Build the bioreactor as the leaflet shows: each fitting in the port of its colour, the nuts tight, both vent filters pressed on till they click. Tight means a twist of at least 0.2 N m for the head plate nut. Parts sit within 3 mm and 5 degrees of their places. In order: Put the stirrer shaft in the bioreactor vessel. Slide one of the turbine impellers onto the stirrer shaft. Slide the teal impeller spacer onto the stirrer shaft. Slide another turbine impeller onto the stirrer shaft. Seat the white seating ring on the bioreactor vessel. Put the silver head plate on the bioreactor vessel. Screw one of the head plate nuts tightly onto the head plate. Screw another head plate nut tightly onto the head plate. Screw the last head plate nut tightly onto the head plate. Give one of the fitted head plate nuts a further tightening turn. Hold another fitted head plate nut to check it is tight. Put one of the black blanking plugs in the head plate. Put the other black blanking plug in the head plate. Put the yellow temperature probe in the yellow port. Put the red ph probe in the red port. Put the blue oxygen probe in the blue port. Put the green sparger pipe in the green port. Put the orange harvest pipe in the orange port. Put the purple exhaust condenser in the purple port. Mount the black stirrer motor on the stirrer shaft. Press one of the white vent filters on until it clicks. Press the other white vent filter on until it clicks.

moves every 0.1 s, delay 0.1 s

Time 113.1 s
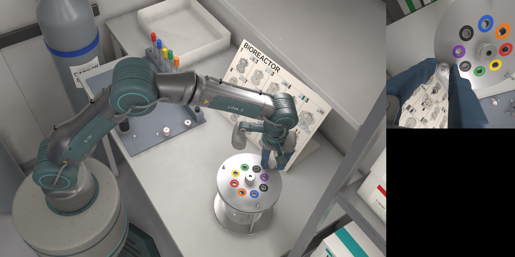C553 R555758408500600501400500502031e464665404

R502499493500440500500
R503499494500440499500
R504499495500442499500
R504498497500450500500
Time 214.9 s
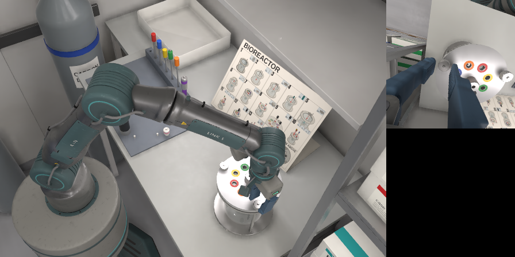C553 R543755377501600501451500587033e453658392

R498507500
hold
hold
hold
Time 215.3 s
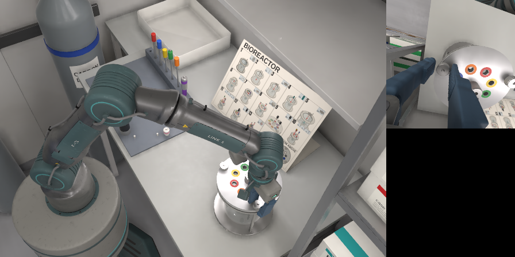C553 R543758377501600500451500587033e454659392

R501499499500512500481
R503499498500526501500
R504499499500541501500
R504498500500550500500
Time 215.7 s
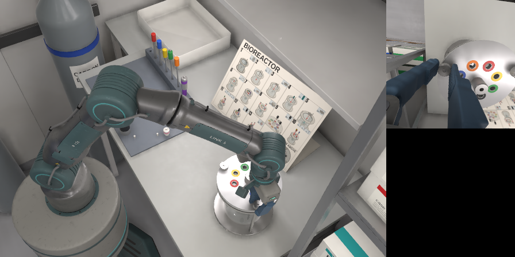C553 R544758377500600500472500596026e455660392

R505498499500556499500
R505498498500554499500
R503498498499542500500
R502498498499529500500
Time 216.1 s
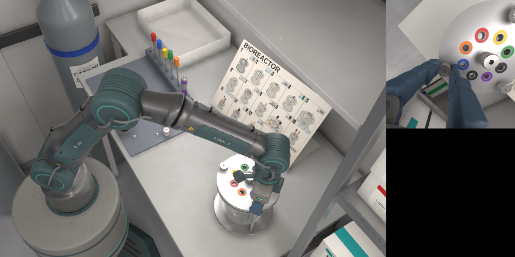C553 R546758376500600501544499590025e457661392

R497499500500489500500
hold
hold
hold
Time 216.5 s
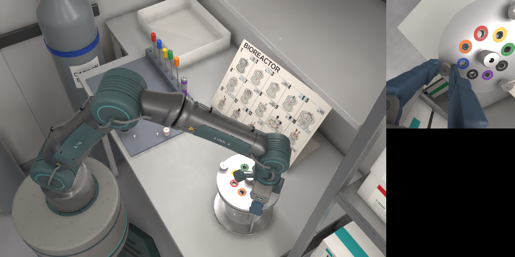C553 R546758376500600501540499592024e457661392

hold
R498498500500506500500
R499498500500511500500
R499498499500515500500
R500498499500516500500
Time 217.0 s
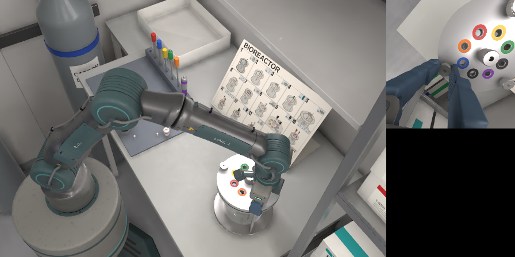C553 R546758376500600501545499589025e457661392

R500499499499516500500
R500499498499514500500
R499499499500509500500
R499499499500505500500
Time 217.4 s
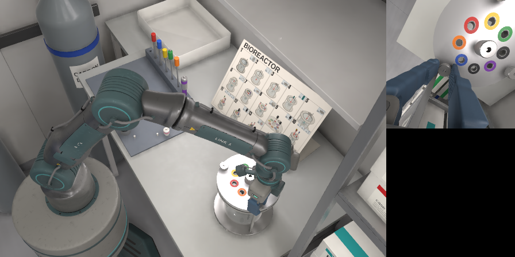C553 R547758376500600501562499579026e458661392

hold
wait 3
R498499499500500500510
R498499499500500500507
hold
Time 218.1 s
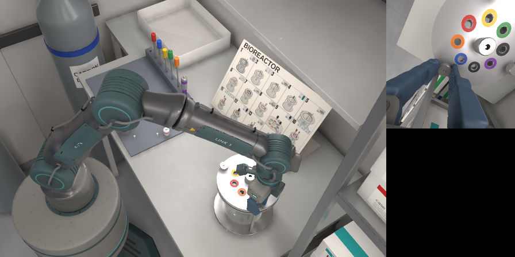C553 R547758376500600501565499576025e458662391

hold
hold
hold
R498493499
R499484500
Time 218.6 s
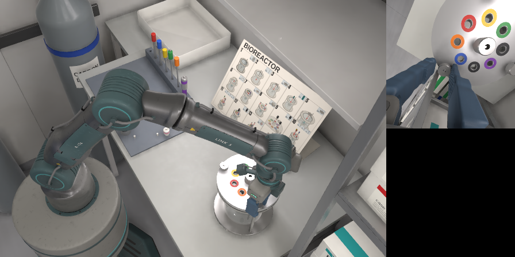C553 R547758376500600501565499576033e458662391

R497475506
R492473517
R486479535500498500500
R480486552500495500500
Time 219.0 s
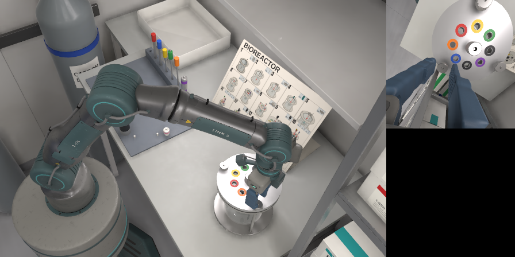C553 R545749380500600501565499576033e455659393

R477493562500494500500
R474498566500493500500
R474503566500493500500
R474507566500493500500
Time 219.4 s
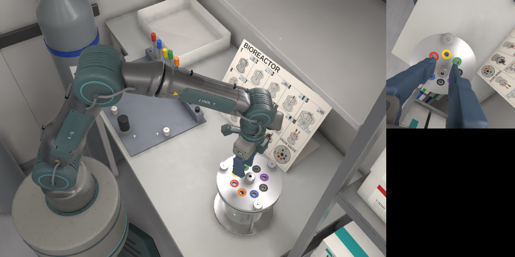C553 R537747405500600500558500582033e447654402

R474511566501493501500
R474515565501493501500
R474517564501493500500
R473518564501493500500
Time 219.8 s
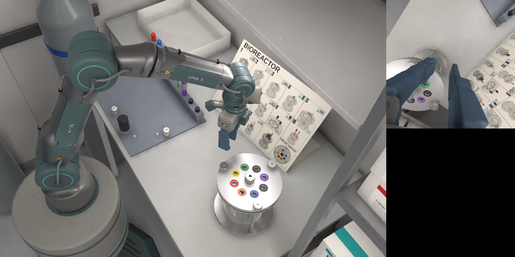C553 R527753432500600500550501587033e442652411

R473518565501493500500
R473517565501493500500
R473516564501493500500
R472515564501493500500
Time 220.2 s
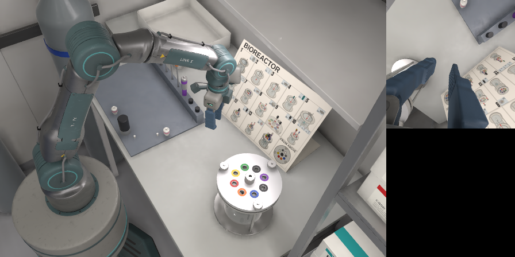C553 R517760458500600499541501591033e440653420

R472515565501493500500
R472514565501493500500
R472516564501493500500
R473519563501493500500
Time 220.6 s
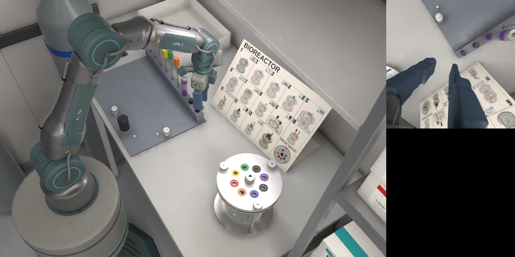C553 R506766484500600499532501595033e440656432

R476526555501494501500
R482532541
R489533524501498500500
R495528510
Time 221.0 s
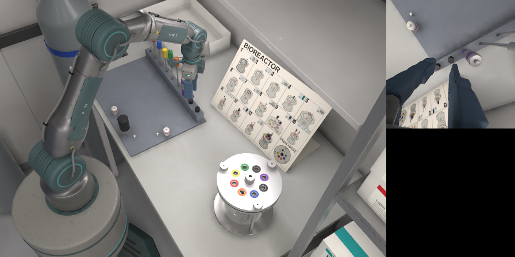C553 R498777504499600499526501597033e441662445

R499519502
hold
R500501499
hold
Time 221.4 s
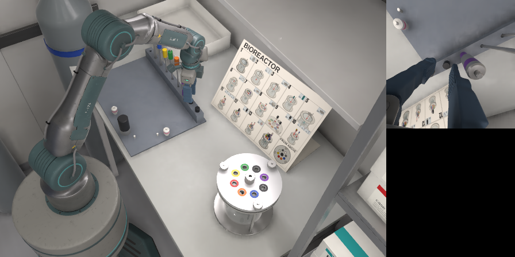C553 R497784506500600499525501597033e443665449

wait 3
R500499499
hold
R500499499
hold
hold
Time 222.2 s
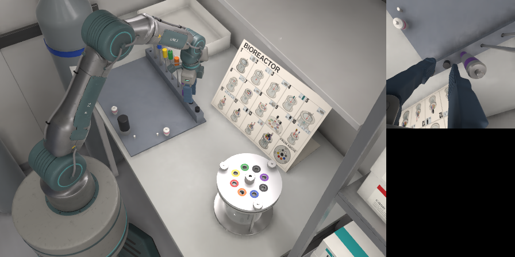C553 R498784506500600500525500597033e443665449

R500508500500500500495
R500518500
R500523500
R499518499
R499509499
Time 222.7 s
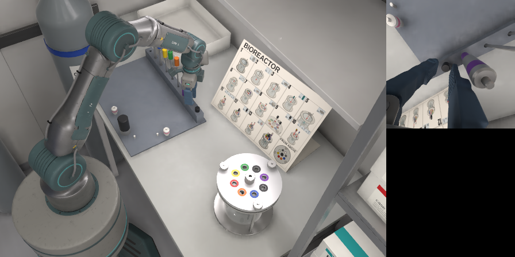C553 R498790506500600499525501597028e445668451

R498503499
hold
hold
hold
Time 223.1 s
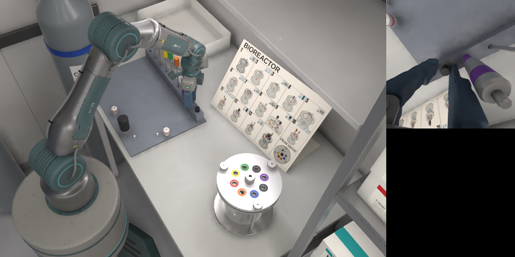C553 R498793506500600499525501597028e446669452

R500499499501500500481
hold
hold
hold
hold
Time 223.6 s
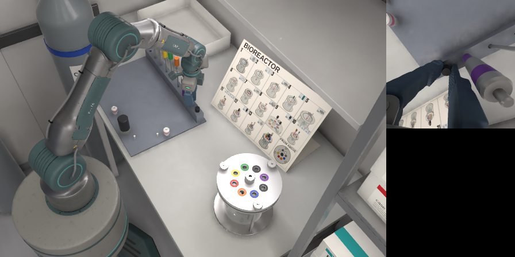C553 R498793506500600500525500597018e446669452

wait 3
R499490500
R499480499
R501470496
R504466489500499500500
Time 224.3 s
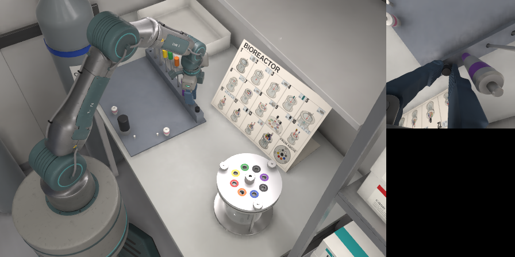C553 R498790506500600500525500597017e445667451

R512464474500495500500
R520464459500491500500
R525467447500488500500
R528471443499487500500
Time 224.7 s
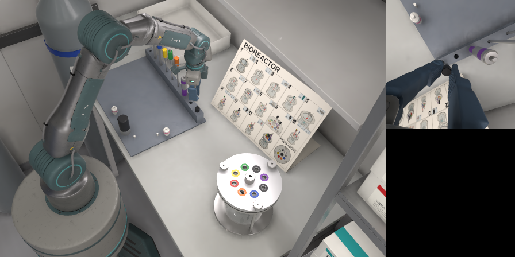C553 R502776496500600501519499598017e442661442

R529474441499487500500
R529476440499487500500
R528476440499486500500
R528476440498486500500
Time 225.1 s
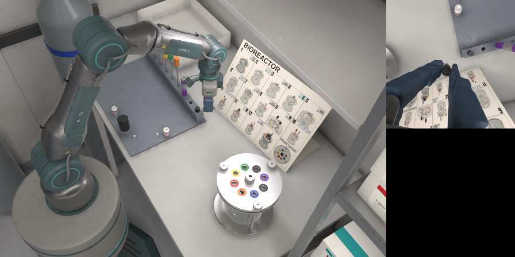C553 R514766473500600501500499600017e442656429

R529475441498486500500
R530475441499487500500
R530475441499487500500
R529476441499486500500
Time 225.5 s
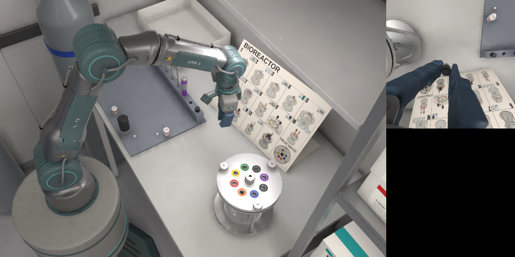C553 R526756449499600501481499598017e444654418

R529479440499486499500
R529485440499487499500
R528492442499489500500
R525499448499490500500
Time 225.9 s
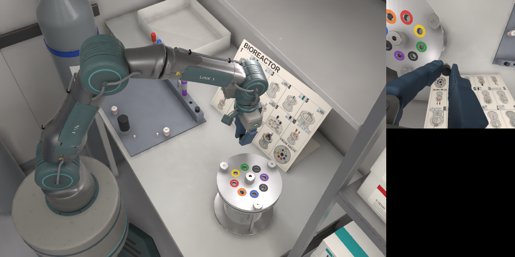C553 R538748425500600501463499593017e448655410

R518503460
R511503474499497499500
R504501488
hold
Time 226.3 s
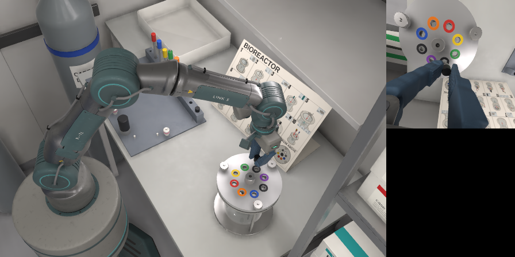C553 R546749408499600501454499589017e454658404

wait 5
R498498500
hold
hold
R498502499502500501500
R498506499505500502500
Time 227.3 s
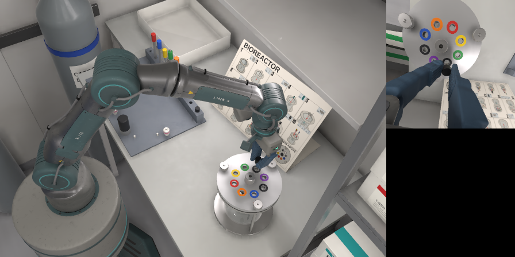C553 R546749407500600500454500589017e455659404

R498509499505500503500
R498510499504500502500
R498510500
R498510500
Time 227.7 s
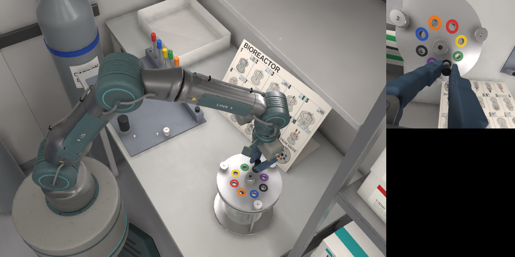C553 R546753407497600506454493588017e457660403

R498510500
R498510500
R498507500
hold
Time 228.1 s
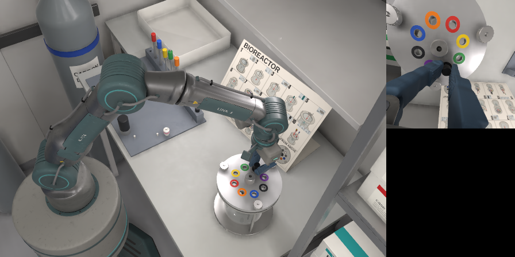C553 R546757407497600506454493588017e458661403

hold
hold
R498498500500500500510
hold
hold
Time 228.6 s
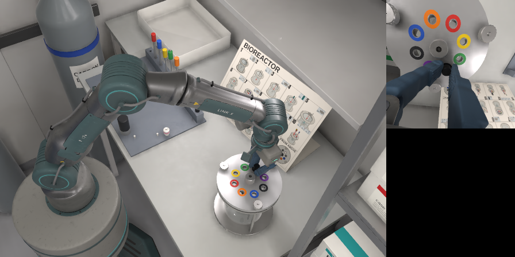C553 R546758407497600506454493588019e458661403

hold
R499494500
R498485500
R496479505
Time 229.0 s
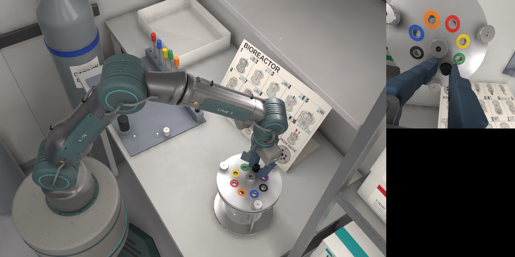C553 R546757407497600506454493588027e458661403

R493479513500501500500
R487487527500503500500
R481496542500506500500
R475507553499508500500
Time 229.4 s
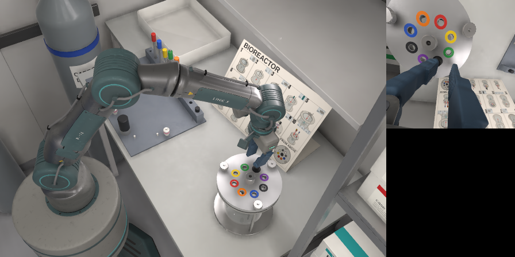C553 R543751415497600506456493590027e455659405

R472514559499509499500
R471519560499509499500
R470521558499510499500
R470524557499510499500
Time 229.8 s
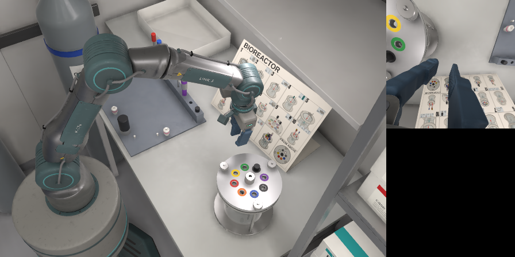C553 R532757439498600504468495595027e449656413

R469526556499510499500
R469527556500510500500
R469526556500510500500
R469526556499510500500
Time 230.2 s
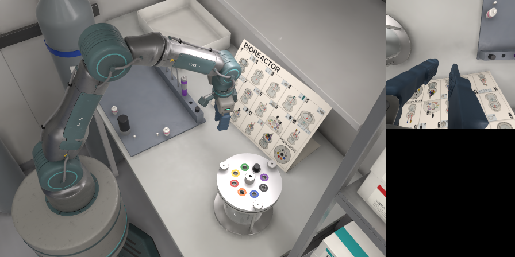C553 R521768462499600502482498598027e446656423

R468526556499510499500
R469525554500509499500
R471523550500508500500
R477519541500506500500
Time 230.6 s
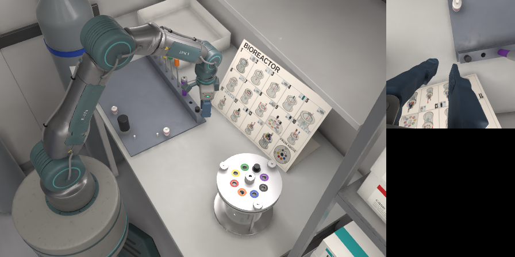C553 R509779484500600500495500600027e446660435

R483513529
R490506517
hold
hold
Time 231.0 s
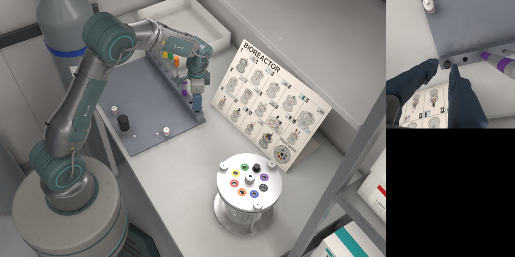C553 R503784495500600499499501600027e445663443

hold
hold
hold
R500499499
hold
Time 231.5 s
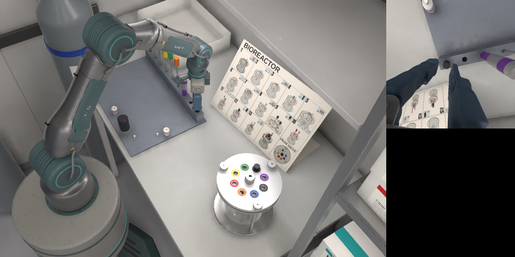C553 R503784495500600500499500600027e445663444

hold
hold
R499508500
R499518500
R499523500
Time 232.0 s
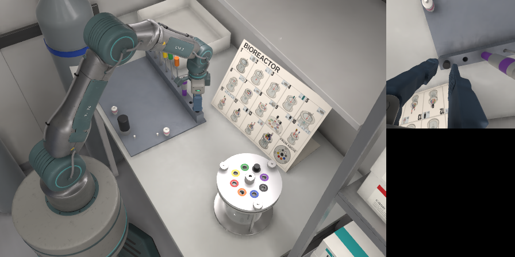C553 R503786495500600500499500600027e446664444

R499518500
R499509499
R499503499
hold
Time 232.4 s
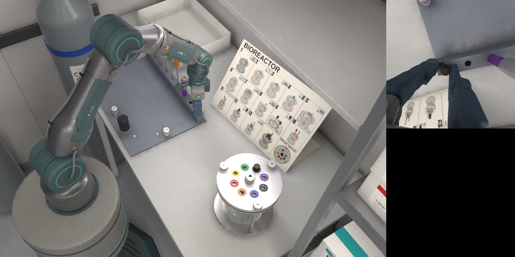C553 R503793495500600500499500600027e448667446

hold
hold
R499498500500500500481
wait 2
R498499499
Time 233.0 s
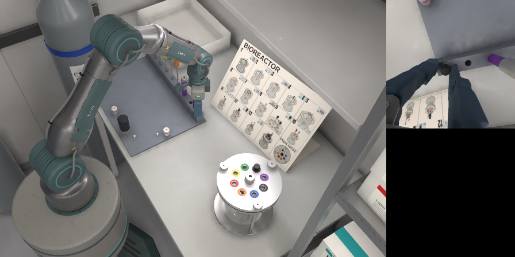C553 R504793495500600500499500600027e449667446

hold
hold
hold
hold
R499490499
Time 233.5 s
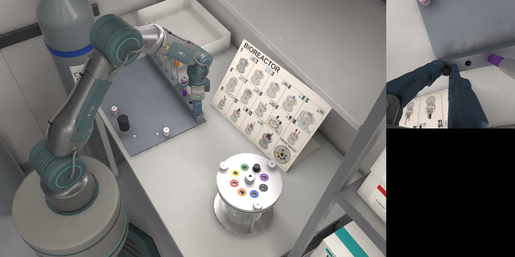C553 R503793495500600500499500600017e449667446

R499481499
R501471496
R503468490
R509465475
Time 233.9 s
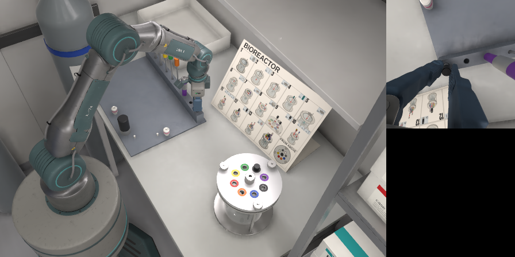C553 R504787494500600500499500600017e446664444

R514464461500501500500
R519465449
R520468444
R522471441499501500500
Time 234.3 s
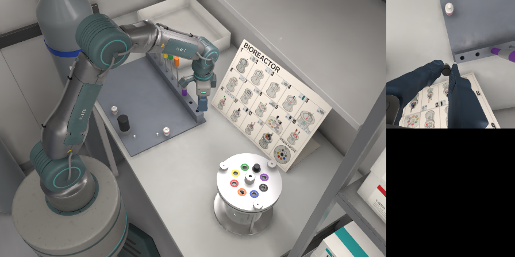C553 R509773481500600501500499600017e443658433

R522472441
R523473441499501500500
R524472442499501500500
R525472442
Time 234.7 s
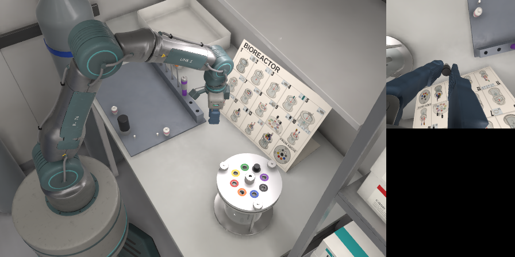C553 R518762457500600501501499600017e441653421

R526472443499501500500
R527472443499501500500
R528472444
R529473444499501500500
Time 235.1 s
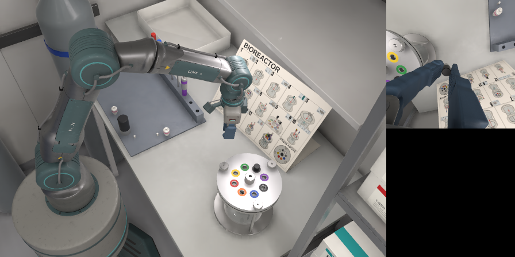C553 R529751434500600501502499600017e442652412

R530475444
R531481443499501500500
R531490443499501500500
R527505447
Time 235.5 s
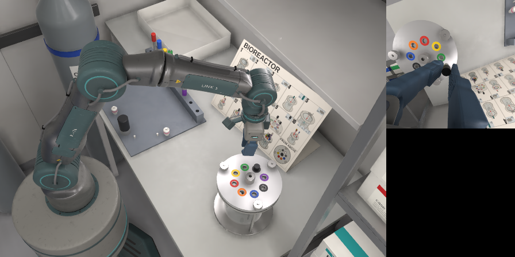C553 R541741411499600501503499600017e449655405

R522517455499501499500
R513520469
R507517482
R502509493
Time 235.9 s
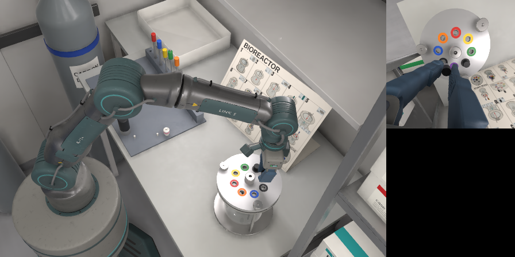C553 R550746393499600501505499600017e458661398

hold
hold
hold
hold
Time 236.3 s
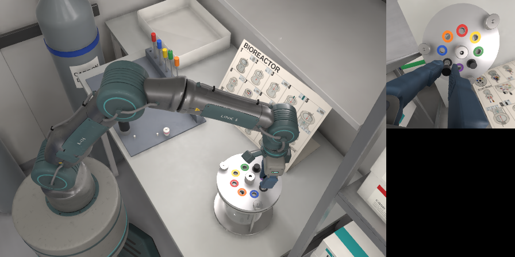C553 R551749391500600500505500600017e459661398

hold
hold
R498499500
hold
hold
R498498500
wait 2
R498502500502500500500
R498505500505500501500
R498508499506500501500
